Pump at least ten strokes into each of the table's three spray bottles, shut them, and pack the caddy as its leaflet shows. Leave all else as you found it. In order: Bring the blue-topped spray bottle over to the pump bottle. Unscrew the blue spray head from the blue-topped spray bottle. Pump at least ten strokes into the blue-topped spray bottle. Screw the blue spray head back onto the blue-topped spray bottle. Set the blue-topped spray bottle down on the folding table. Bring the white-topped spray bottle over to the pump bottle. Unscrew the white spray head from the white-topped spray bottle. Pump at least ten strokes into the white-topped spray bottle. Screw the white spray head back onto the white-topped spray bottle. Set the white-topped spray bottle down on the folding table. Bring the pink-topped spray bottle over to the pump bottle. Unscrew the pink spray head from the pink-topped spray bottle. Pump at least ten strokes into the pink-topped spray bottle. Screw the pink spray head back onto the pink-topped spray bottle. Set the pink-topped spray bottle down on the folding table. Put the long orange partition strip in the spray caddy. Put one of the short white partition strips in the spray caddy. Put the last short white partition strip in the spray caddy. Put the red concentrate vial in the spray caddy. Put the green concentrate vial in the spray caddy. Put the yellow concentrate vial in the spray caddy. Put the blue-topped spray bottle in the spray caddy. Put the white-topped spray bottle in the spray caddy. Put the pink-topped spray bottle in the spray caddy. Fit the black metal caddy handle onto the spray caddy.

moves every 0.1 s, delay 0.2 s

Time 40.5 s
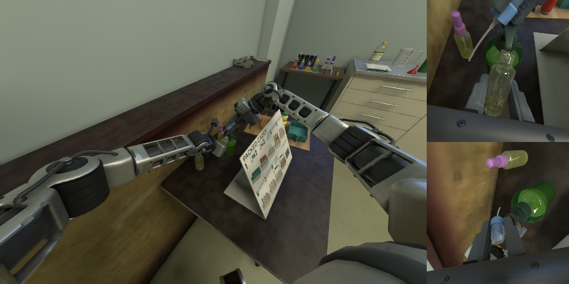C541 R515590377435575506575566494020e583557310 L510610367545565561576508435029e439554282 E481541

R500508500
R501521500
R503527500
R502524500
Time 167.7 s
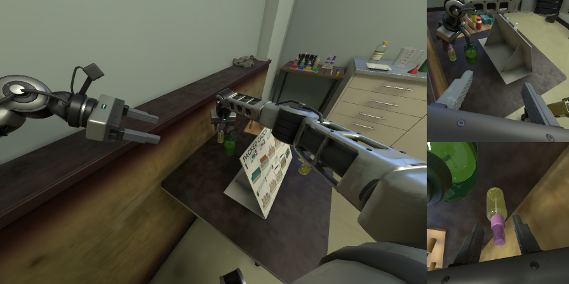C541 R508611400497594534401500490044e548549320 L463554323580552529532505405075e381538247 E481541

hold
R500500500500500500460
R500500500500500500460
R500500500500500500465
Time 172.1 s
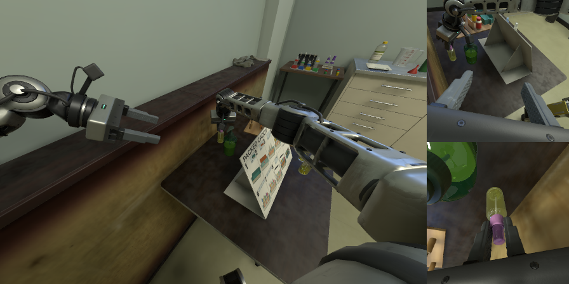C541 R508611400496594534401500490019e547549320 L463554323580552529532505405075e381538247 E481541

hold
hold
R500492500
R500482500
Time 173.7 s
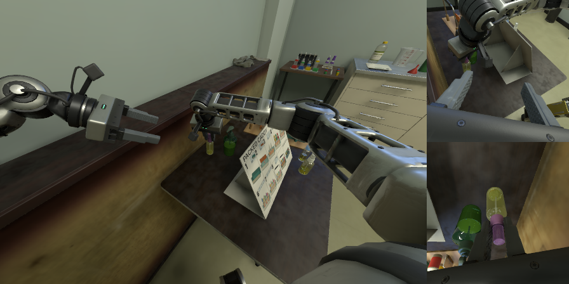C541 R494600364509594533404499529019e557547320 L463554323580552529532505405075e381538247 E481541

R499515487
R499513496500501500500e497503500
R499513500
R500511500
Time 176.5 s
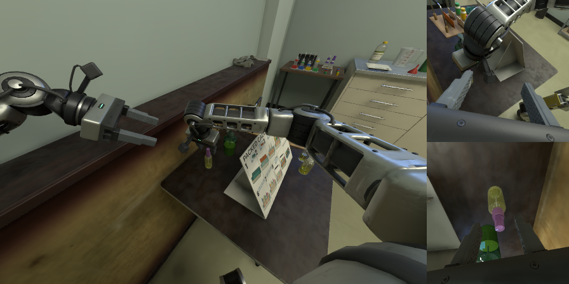C541 R493602353511596527412497547050e556550319 L463554320583552520521503402075e381538248 E481541

R501493503489523509500
R500493503489523508500
R500494502490519506500
R501496502493514503500
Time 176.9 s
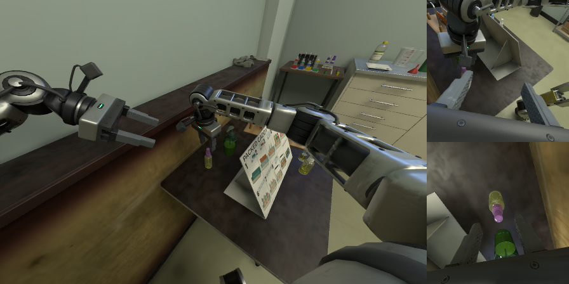C541 R493597354504600509434496575050e557550319 L463554319583552517519502402075e382539248 E481541

R500498501496507501500
R500499501499502501500
R500500500
hold
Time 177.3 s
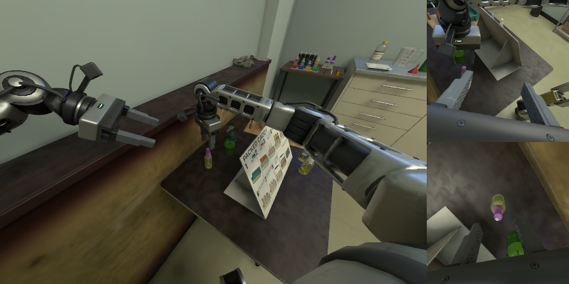C541 R493596354500600499448500585050e555550319 L463554319583552517519502402075e382539248 E481541

hold
hold
hold
R500501500
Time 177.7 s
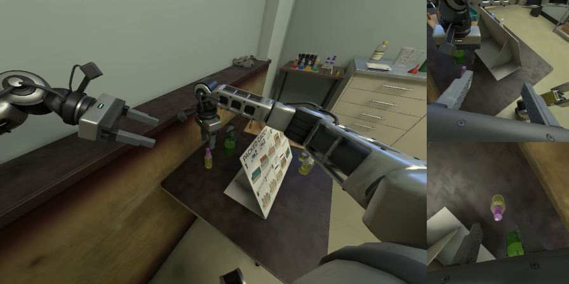C541 R493596354499600500448500585050e556550319 L463554319583552517519502402075e382539248 E481541

hold
hold
hold
hold
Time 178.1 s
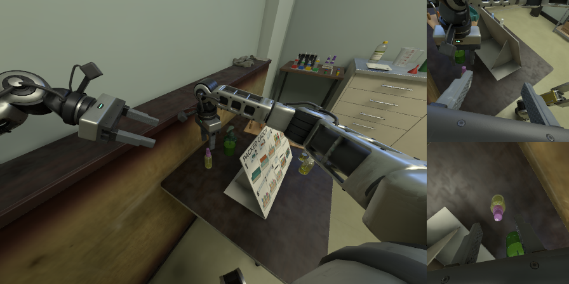C541 R493596354499600500448500585050e556550319 L463554319583552517519502402075e382539248 E481541

hold
hold
hold
hold
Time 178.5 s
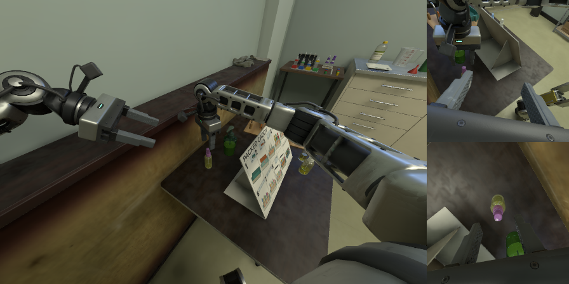C541 R493596354499600500448500585050e556550319 L463554319583552517519502402075e382539248 E481541

hold
R500511500
R500522500
R501525500 L500500500
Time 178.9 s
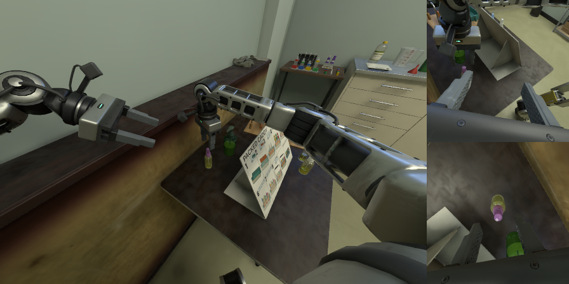C541 R493596354499600500448500585050e556550319 L463554319583552517519502402075e382539248 E481541

R500522501
R500521500
R500519500
R500511500
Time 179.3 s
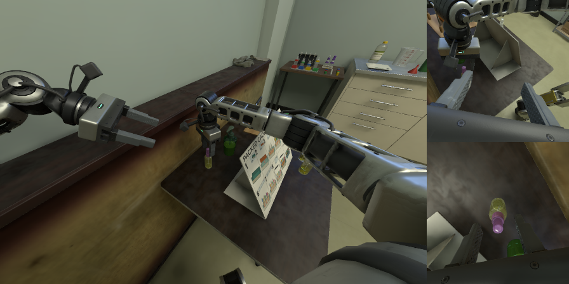C541 R493607355499600500448500585050e556554318 L463554319583552517519502402075e382539248 E481541

R500503500
hold
hold
hold
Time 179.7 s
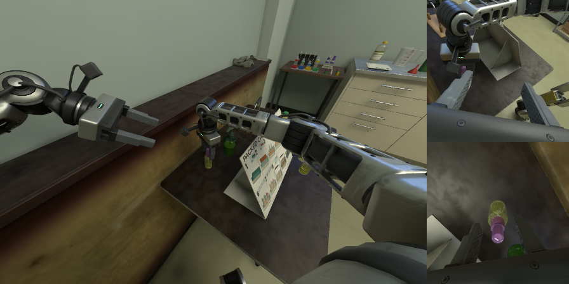C541 R493611355499600500448500585050e555556318 L463554319583552517519502402075e382539248 E481541

R500500500500500500460
R500500500500500499460
R500500500500500499468
R500500500500500500500
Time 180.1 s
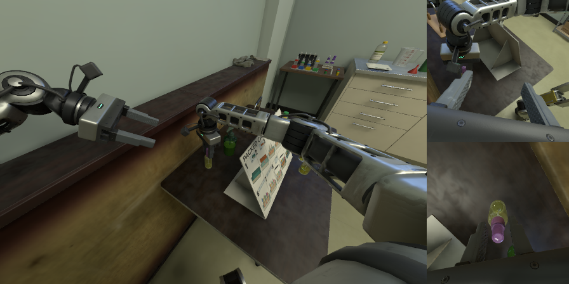C541 R493611355500600500448500585020e555556318 L463554319583552517519502402075e382539248 E481541

hold
hold
hold
hold
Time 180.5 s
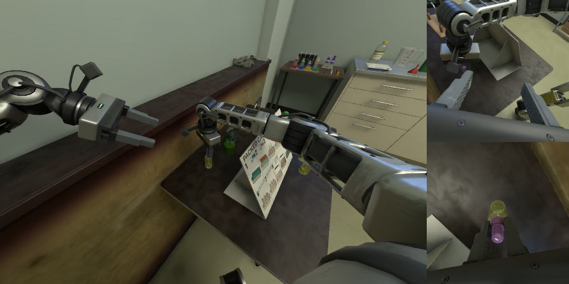C541 R493611355500600500448500585019e555556318 L463554319583552517519502402075e382539248 E481541

hold
R500488499
R499475498500501501500
R495465490499502505500
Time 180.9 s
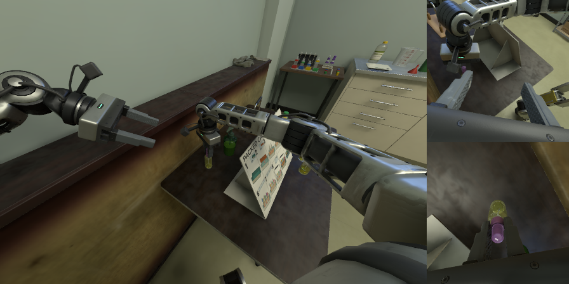C541 R493611354500600500448500585019e555556318 L463554319583552517519502402075e382539248 E481541

R491460481498503509500
R489457476498504512500
R488458473497505513500
R487458473497505513500
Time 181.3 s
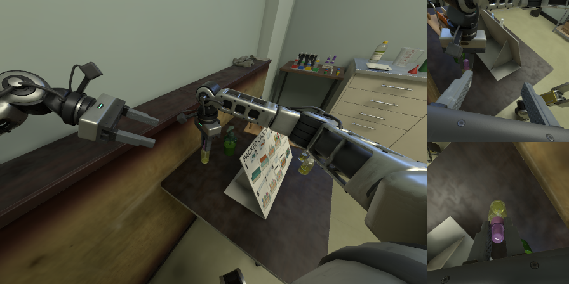C541 R490594349490600499451496587019e559552318 L463554319583552517519502402075e382539248 E481541

R487458473497504513500
R488458473496504512500
R488458473496504512500
R488457473496504513500
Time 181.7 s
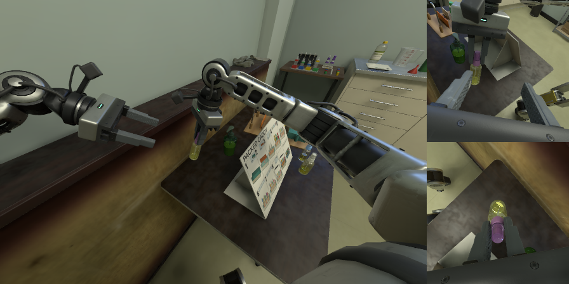C541 R485576337471595496459491591019e565550318 L463554319583552517519502402075e382539248 E481541

R488459474496504513500 L501501500
R490466479496503510500 L508506501
R492475484497502508500 L517511503
R496486491 L522513504500501500500
